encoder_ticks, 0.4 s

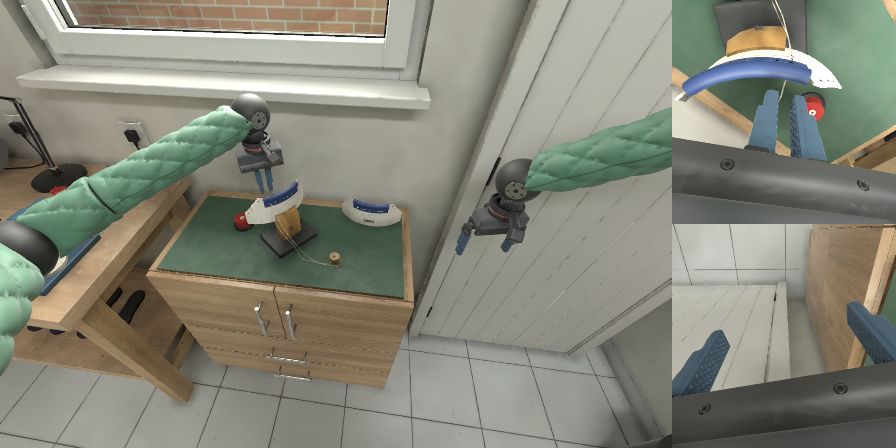R joints -44 125 14 124 93 -47 51, 590 -420 165, 0 0 -100, 0 100 0, 110. L joints 66 35 -65 98 70 -103 75, 811 131 227, 2 1 -100, -32 95 0, 13. Torso joints 762. Base. Camera 146 -10 724, 71 -6 -70, -9 -100 0
1547,3468,2204,3460,3104,1509,2627,110,2800,2442,1314,3166,2850,879,2903,13,762,0,0,2048

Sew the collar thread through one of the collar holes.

1551,3466,2203,3462,3104,1508,2627,110,2797,2431,1292,3093,2956,882,2875,13,761,0,0,2048
